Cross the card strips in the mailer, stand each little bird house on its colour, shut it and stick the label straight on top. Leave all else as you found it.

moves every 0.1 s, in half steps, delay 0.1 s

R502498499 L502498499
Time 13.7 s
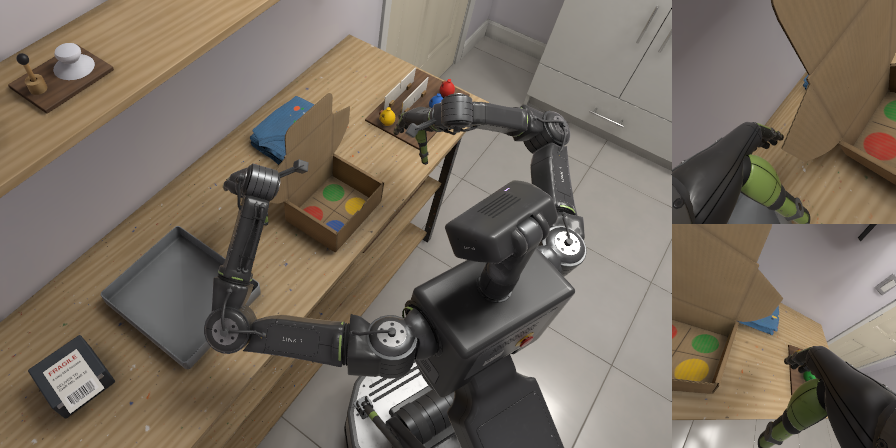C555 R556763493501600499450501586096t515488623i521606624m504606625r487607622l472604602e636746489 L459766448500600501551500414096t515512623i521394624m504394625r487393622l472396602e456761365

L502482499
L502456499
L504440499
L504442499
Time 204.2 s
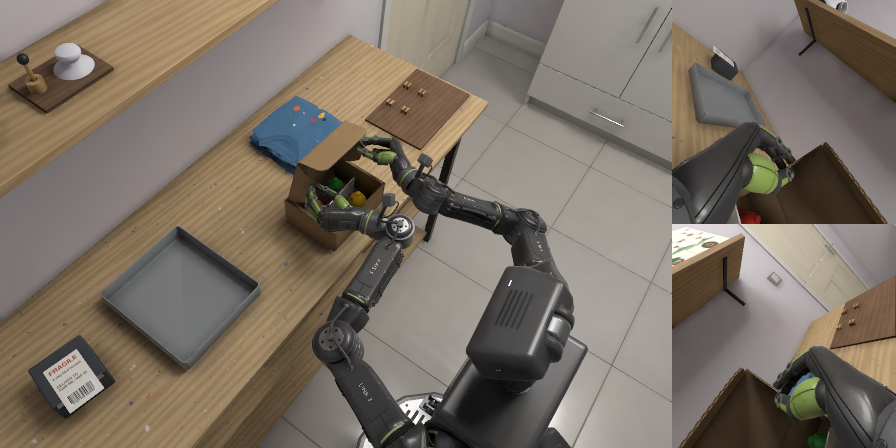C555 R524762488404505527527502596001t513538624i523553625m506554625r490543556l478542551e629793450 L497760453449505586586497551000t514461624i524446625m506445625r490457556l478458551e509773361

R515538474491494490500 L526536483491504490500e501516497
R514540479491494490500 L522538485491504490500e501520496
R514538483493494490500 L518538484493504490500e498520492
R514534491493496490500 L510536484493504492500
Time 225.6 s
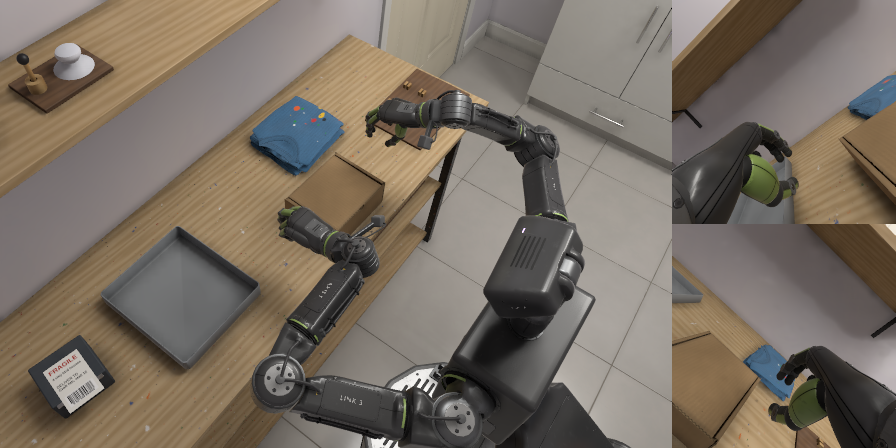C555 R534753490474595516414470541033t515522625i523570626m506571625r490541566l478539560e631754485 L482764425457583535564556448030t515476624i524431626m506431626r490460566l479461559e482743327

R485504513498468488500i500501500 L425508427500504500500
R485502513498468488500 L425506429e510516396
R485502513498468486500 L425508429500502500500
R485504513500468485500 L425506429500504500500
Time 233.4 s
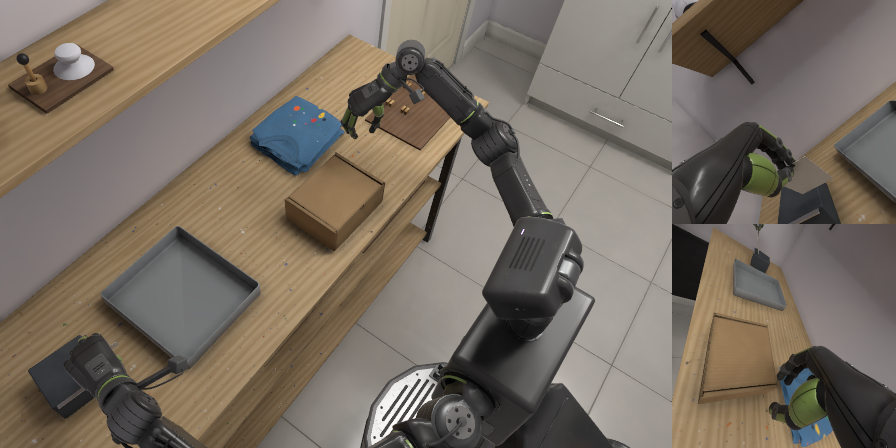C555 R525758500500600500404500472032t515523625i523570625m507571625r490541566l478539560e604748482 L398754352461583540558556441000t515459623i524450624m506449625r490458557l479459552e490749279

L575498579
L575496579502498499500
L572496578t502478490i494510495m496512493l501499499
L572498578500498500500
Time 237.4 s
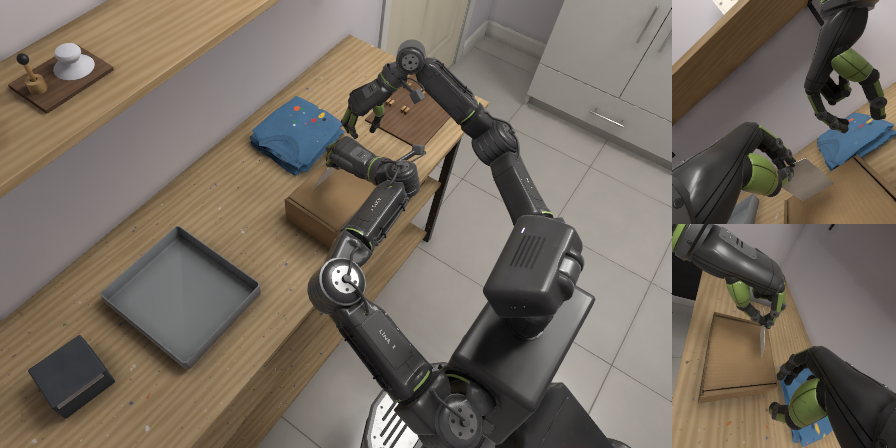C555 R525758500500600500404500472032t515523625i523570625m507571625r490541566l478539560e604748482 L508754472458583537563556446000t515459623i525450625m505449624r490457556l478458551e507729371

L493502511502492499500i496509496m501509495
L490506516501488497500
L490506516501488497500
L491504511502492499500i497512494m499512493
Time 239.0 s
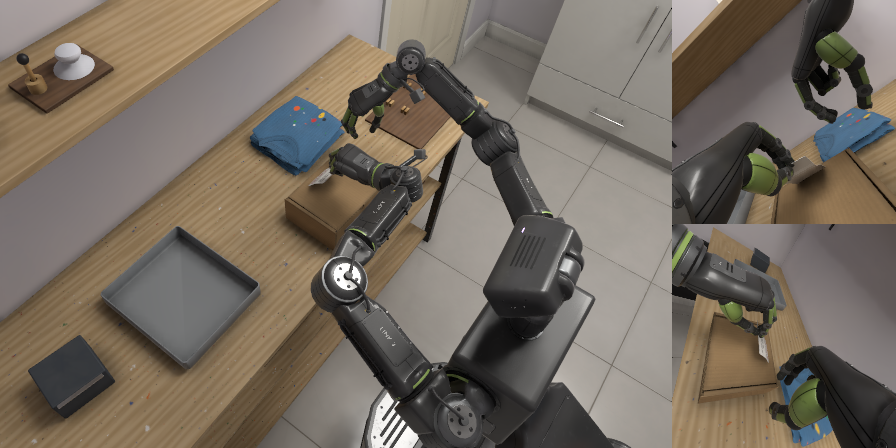C555 R525758500500600500404500472032t515523625i523570625m507571625r490541566l478539560e604748482 L510762472457583536566556450000t515459623i523449624m507449625r490457556l478458551e509733375

R456524461 L518530484
R440534448 L514532485
R433540441 L513532488
R438544442 L510526491
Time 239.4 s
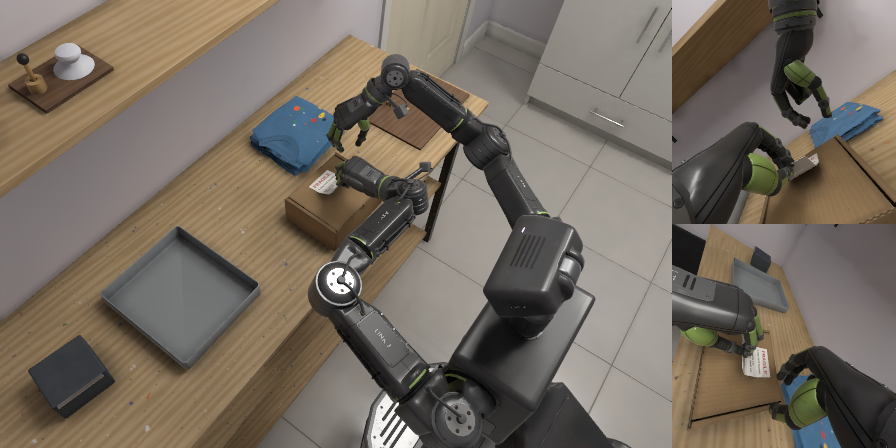C555 R514764491500600500404500472032t515523625i523570625m507571625r490541566l478539560e599751481 L514769469457583536566556450000t515459623i523449624m507449625r490457556l478458551e507740375

R450548447e477520493 L508524493e497528505
R462550451 L505522496e497530505
R475546460 L503518497e496524501
R485538473
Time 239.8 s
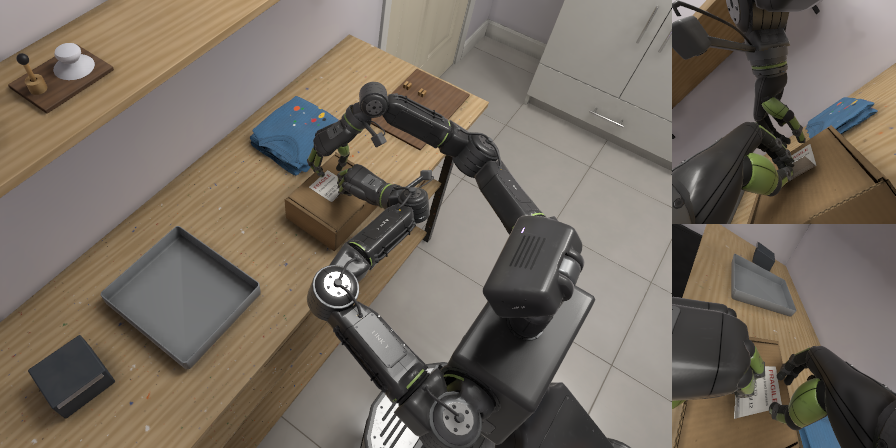C555 R504775480500600500404500472032t515523625i523570625m507571625r490541566l478539560e593756479 L515775468457583536566556450000t515459623i523449624m507449625r490457556l478458551e506745376

R493528485
R498524492
R501518496
R501510497
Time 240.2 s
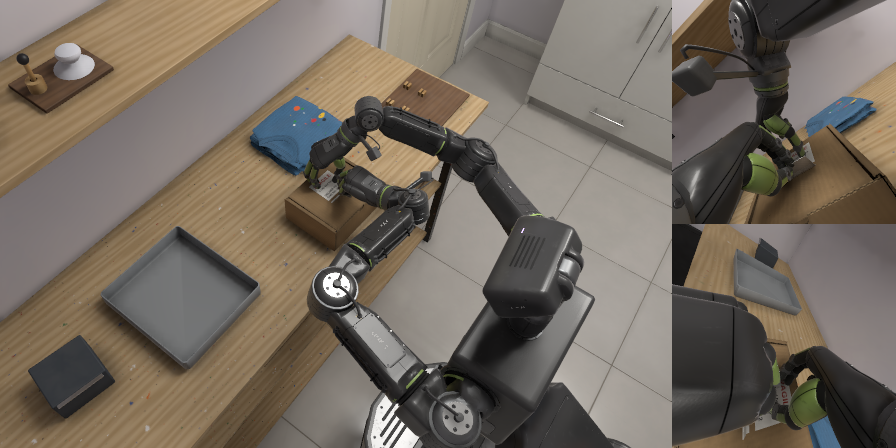C555 R502782478500600500404500472032t515523625i523570625m507570625r490541566l478539560e593760479 L515776468457583536566556450000t515459623i523449624m507449625r490457556l478458551e506746376

Rt500500499
Rt501500499m499500500
Lt503480491m498513492
Rt501501500 Lt502488495i499508497m499508496
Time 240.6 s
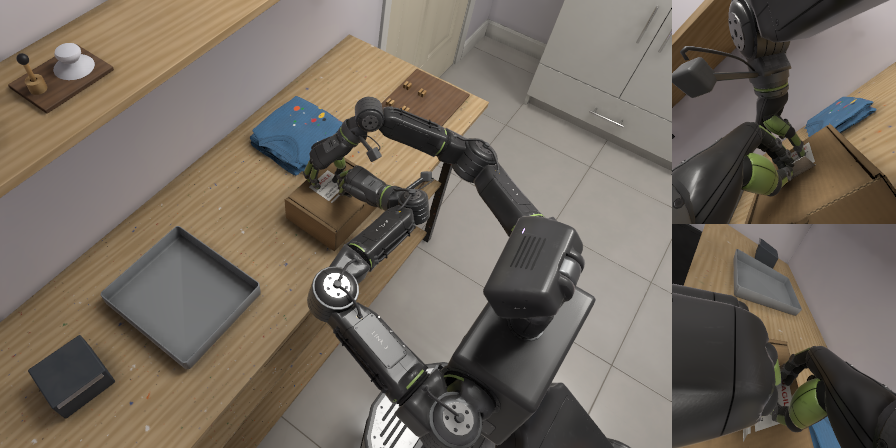C555 R502782478499600500404499471032t514522624i523570625m506570625r490541566l478539560e593760479 L515776468457583536566556450000t515459623i523449624m507449625r490457556l478458551e506746376

Rt501502500 Lt500498499i500501499m500501499
Rt501507499i500498500m500497500r500500499l501500499 Lt500502500i500498500m500498500
Rt502513498i500495499m500495499r500500497l501500497 Lt500503500i499496500m500496500
Rt502513498i500494499m500494499 Lt500506500i500492500m500491500r500501501l500501501
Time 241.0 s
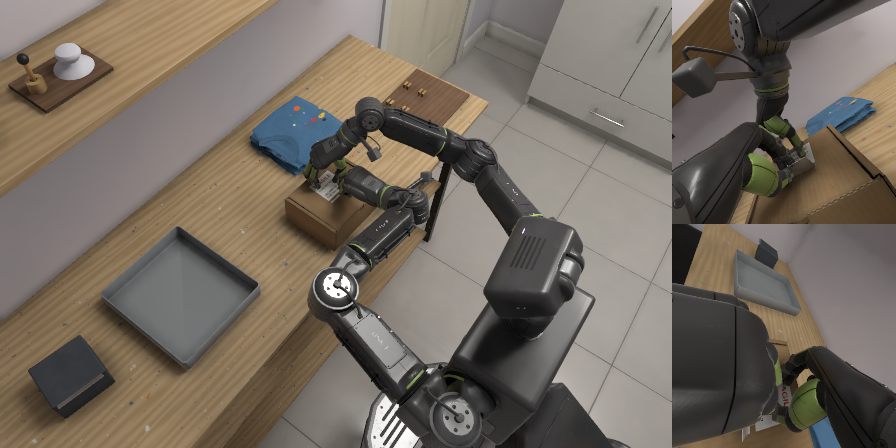C555 R502782478499600500404499471029t515525624i523570625m506569625r490541565l479539559e593760479 L515776468457583536566556450000t514461623i523448624m507448625r490457556l478458551e506746376

Rt501507499i500496499m500497499r500500497 Lt500508501i500492501r500502504l500500503
Rt499491502i500502501m500505501r500500502l500500502 Lt501509501m499494501r500501504l500501504
Ri500503501l500500502 Lt501508502r500501507l501503504
L501498497t501506501i501499500l501502505
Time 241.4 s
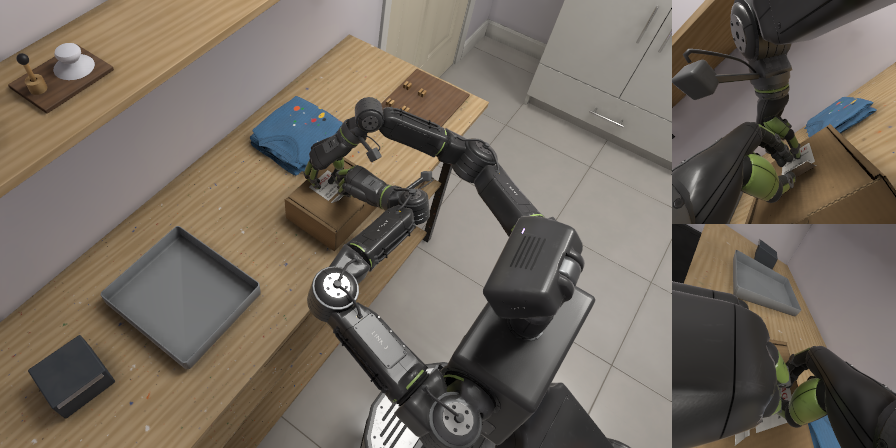C555 R502782477499600500404499472021t516531623i523568625m506567624r490540564l479539558e594761479 L515775468457583536566556450015t514469624i523440625m507439625r490459560l478459554e506746376

Rt499492501i501503501r500500502l500500501 L503494495i501499500r500501505l500500503
Rt499492501i501503501 L510490491r500500502l500500503
Rt499492501m501502501 L521486481t501499500r500500502
Rt499492501i500505501 L533482471r500500501
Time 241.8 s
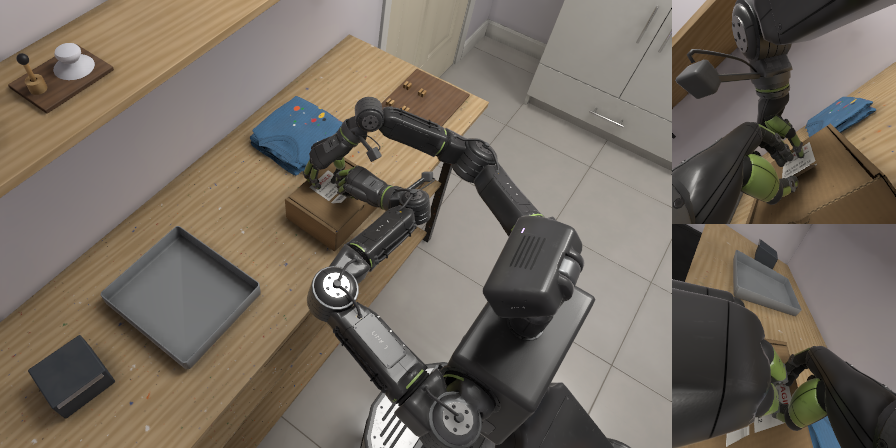C555 R502782477499600499404499471029t517524624i524568625m506569625r490540566l479539559e594760479 L516775467457583535566556450020t515474625i524439625m506439625r490460565l478460558e506746376

Rt497496500 L534478460t500497499
R503502501m500501501 L525470446t500496499
R501486502t494502500i500501500 L508458426t498496499
R503468497t498503500i500499500m499499500 L494460420t499496500e465472454
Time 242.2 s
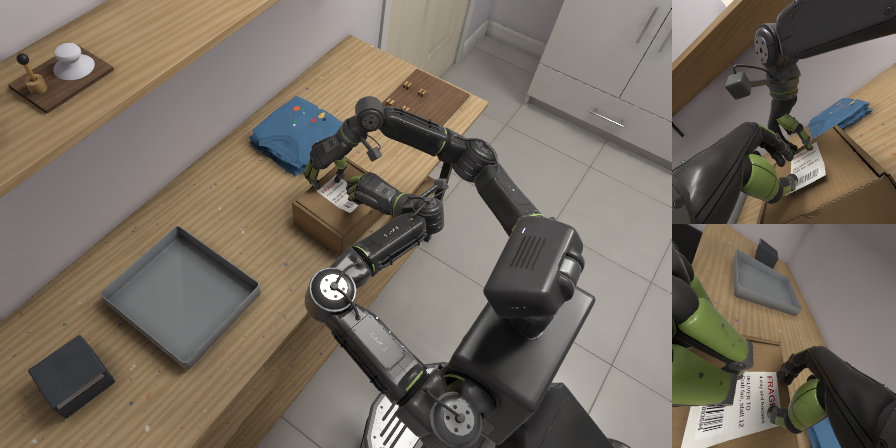C555 R502781478500600500404500472038t515519624i524573626m507571626r490540566l479539559e593760479 L522770458457583536566556449017t516471624i524439625m506439625r490460566l478461559e505744375

R514468485t500504500i500498499 L493466429e472470458
R532478473 L497476449e484470469
R549490464t501502500 L499488475
R551502461i500499500 L500494494
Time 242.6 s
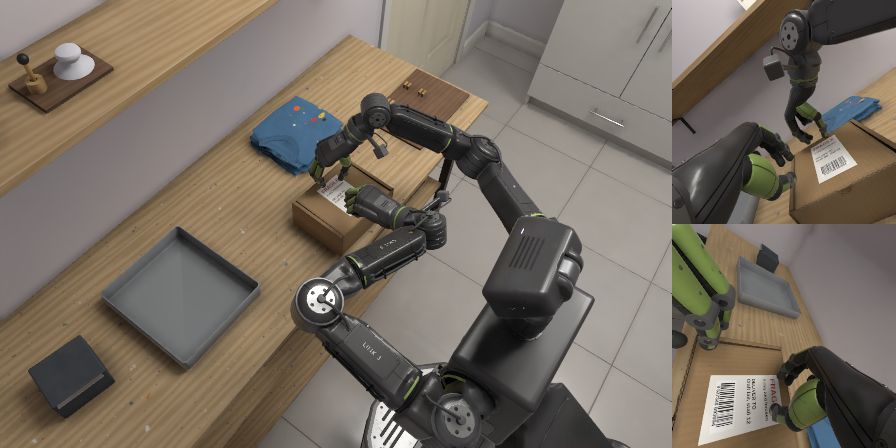C555 R507776474500600500404500472033t514522624i524571625m506570625r490540566l479539559e596758480 L521764445457583536566556450014t515468624i524439625m506439625r490460566l478461559e499738366

R535514470
R517524482
R505528490
R503524495
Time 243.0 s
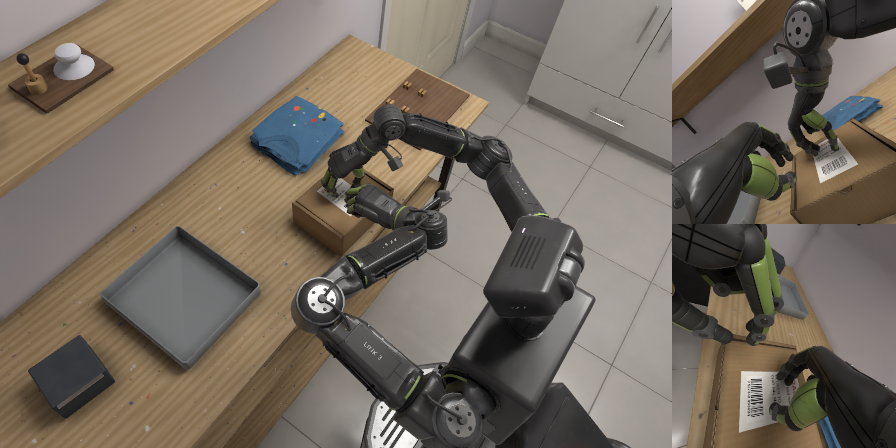C555 R514780469500600500404500472032t515523625i524570625m506570625r490540566l479539559e603762482 L521764445457583536566556449014t515467624i524439625m506439625r490460566l478461559e499737366

R501512497
hold
Rm501500500
Rt501500500
hold
R501504497t501496500i500504500m500504500 Lt500504500i500496500m500496500
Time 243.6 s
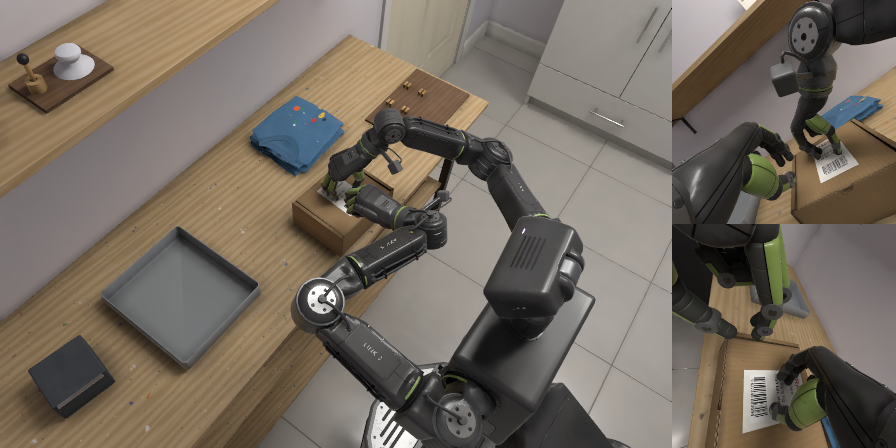C555 R514782469499600500404499472032t515523624i524570625m507570625r490540566l479539559e604763483 L521764445457583536566556449014t515467624i524439625m506439625r490460566l478461559e499737366

R501488497t501489500i500511500m500511501 L495488489t500516500i500484500m500485500e496484489
R501466497t501487500i500512500m500512501 L488474481t500518500i500482500m500482500e494464475
R504444501t500493500i500507500m500507500 L484466476e492464469
R510436505t500499500i500501500m500501500 L485466473m500494500e489476470
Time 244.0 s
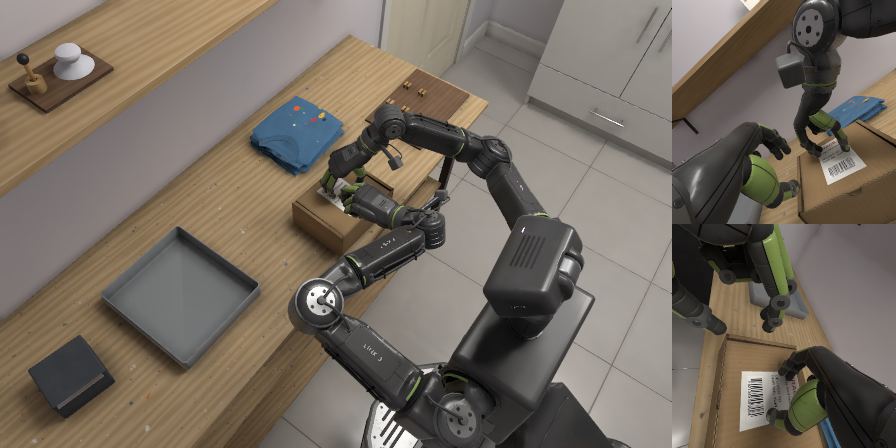C555 R514778469500600500404500472052t516513624i524580625m507581626r490540566l479539559e604761482 L519761443457583536566556449043t515482625i524424625m506424626r490460566l478461559e498733363

R524440522m500498500 L484466476e489484472
R538448541 L485470479
R551452555i500499500 L491482486
R556452560e538476507
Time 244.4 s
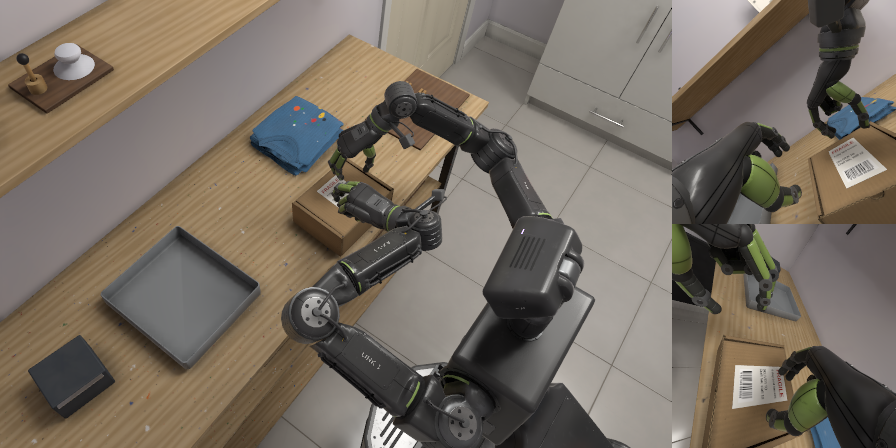C555 R520766476500600500404500472051t516514624i524580625m507580626r490540566l479539559e605756483 L515755438457583536566556450051t515486624i524420625m506421625r490460566l478461559e496729357

R558456559
R555458556
R543464545
R531474532
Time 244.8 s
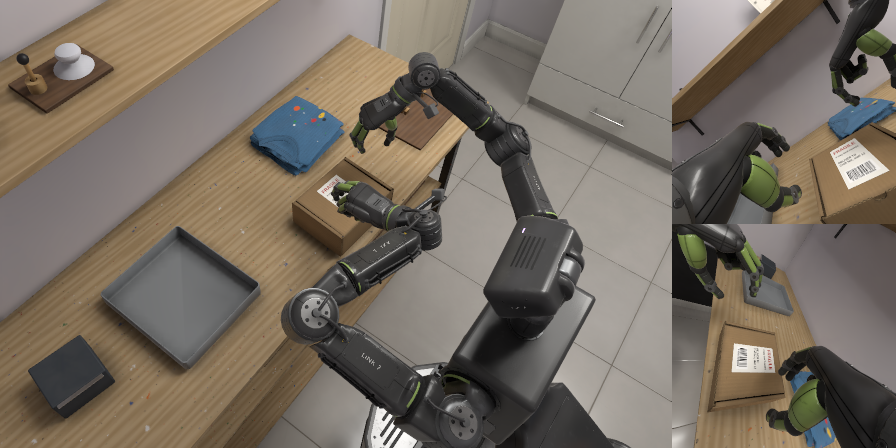C555 R532756489500600500404499472050t516514624i524579625m507579626r490540566l479539559e613751484 L515754438457583536566556449051t515486624i524420625m506421625r490460566l478461559e495729356

R518484517
hold
hold
hold
hold
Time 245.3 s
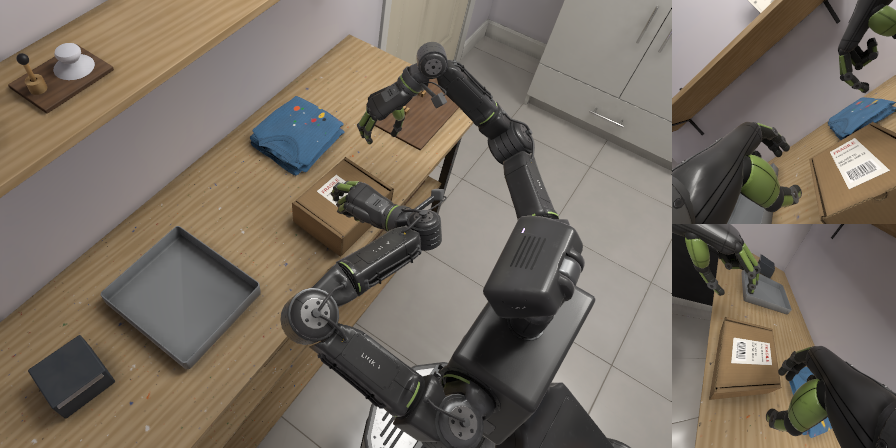C555 R536754493500600500404500472050t516514624i524579625m507579626r490540566l479539559e614750484 L515755438457583536566556449051t515486624i524420625m506421625r490460566l478461559e495729356

hold
R498496494
hold
hold
hold
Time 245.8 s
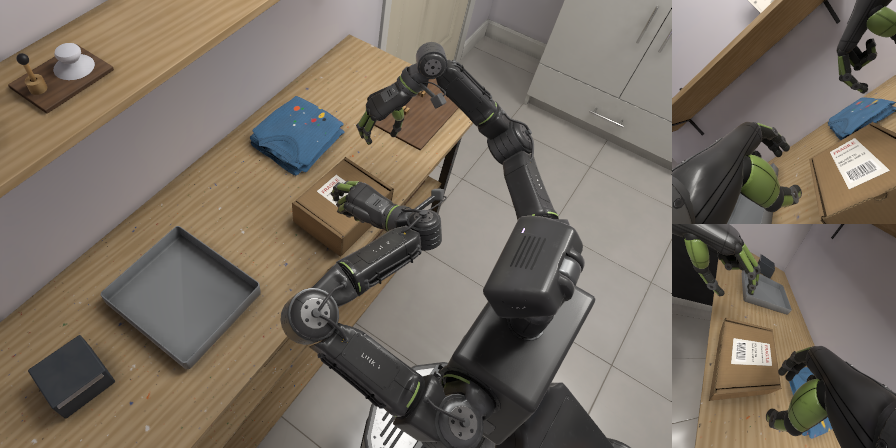C555 R535754492500600500404500472050t516514624i524579625m507579626r490540566l479539559e614750484 L515755438457583536566556449051t515486624i524420625m506421625r490460566l478461559e495729356

hold
hold
hold
hold
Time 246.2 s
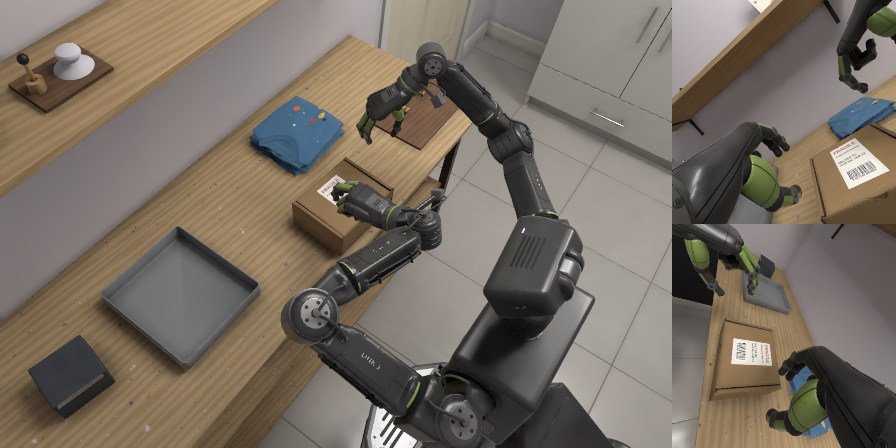C555 R535754492500600500404500472050t516514624i524579625m507579626r490540566l479539559e614750484 L515754438457583536566556449051t515486624i524420625m506421625r490460566l478461559e495729356

hold
hold
